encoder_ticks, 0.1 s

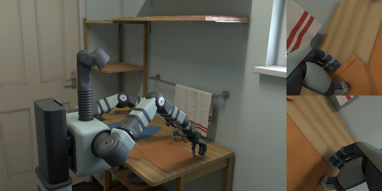R joints 128 -12 -2 81 -4 -9 9, 649 -127 30, 0 -2 -100, 100 7 0, 33, tips 12 16 104, 17 62 105, 4 62 105, -10 63 102. L joints 107 4 36 46 19 -28 -46, 709 85 30, -1 0 -100, -88 48 1, 38, tips 12 -14 105, 17 -64 106, 4 -65 105, -10 -66 102. Torso joints 565. Base. Camera -419 -1104 726, 56 79 -25, 82 -58 1
3499,1910,2020,2972,2003,1949,2151,33,12,16,104,17,62,105,4,62,105,-10,63,102,3265,2093,2454,2567,2267,1732,1525,38,12,-14,105,17,-64,106,4,-65,105,-10,-66,102,565,0,0,2048

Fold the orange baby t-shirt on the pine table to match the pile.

3491,1910,2020,2971,2004,1957,2151,34,12,16,105,17,62,105,4,63,105,-10,63,102,3256,2091,2453,2562,2263,1736,1525,38,12,-13,104,17,-64,106,4,-64,105,-10,-66,102,565,0,0,2048
